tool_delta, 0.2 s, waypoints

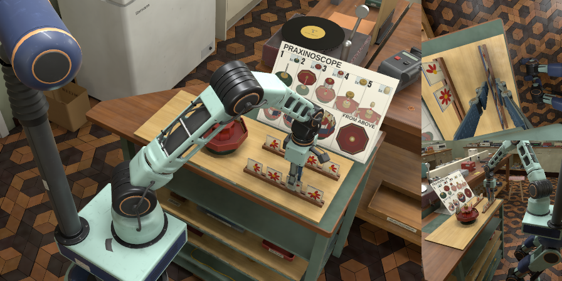R 268 1131 977, 0 100 0, -54 0 -84, 22. Base. Camera 1996, 0 70 71, 100 0 0

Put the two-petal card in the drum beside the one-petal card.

R500500499500500500478 B500500500
